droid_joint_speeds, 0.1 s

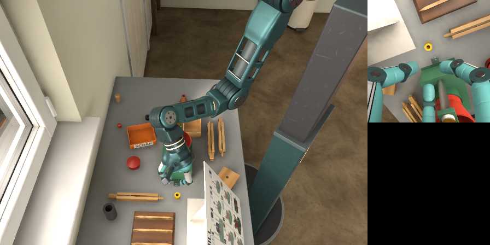R joints -74 13 94 42 -105 99, 116 374 158, 0 0 -100, 97 -22 0, 36, tips 0 -26 152, 23 13 153, -23 13 152. Torso joints 793. Base. Camera -189 758 1042, 38 -50 -78, -78 -63 3

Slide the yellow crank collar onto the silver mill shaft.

[-0.02, 0.03, -0.84, -0.12, 0.49, -0.69, 0.76, 0.000, 0.000, 0.000, 0.000, 0.000, 0.000, 0.000, 0.000, 0.000, 0.000, 0.000, 0.000, 0.00]
